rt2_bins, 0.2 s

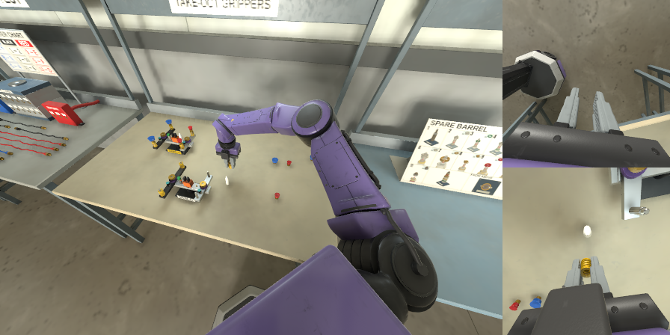R 621 -217 99, 0 -1 -100, 70 72 0, 17. L 351 429 221, 0 0 -100, 96 27 0, 26. Base. Head -30 48. Camera 119 -39 669, 58 -33 -75, -50 -87 0

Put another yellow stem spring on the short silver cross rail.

0 130 158 145 128 128 128 254 128 128 128 128 128 128 184 128 128 128 128 128
